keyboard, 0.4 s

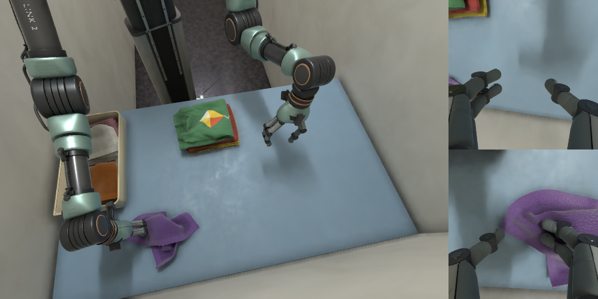R -297 724 24, 1 100 0, 94 -1 34, 51, tips 0 -35 145, 12 34 147, -12 33 147. L 178 603 299, -12 96 -26, 98 16 11, 61, tips 0 39 146, 12 -38 147, -12 -38 147. Base. Camera 760, 0 92 40, 100 0 0

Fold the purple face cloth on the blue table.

R> d1 f16 w1 index 0 -1 0 L> w1
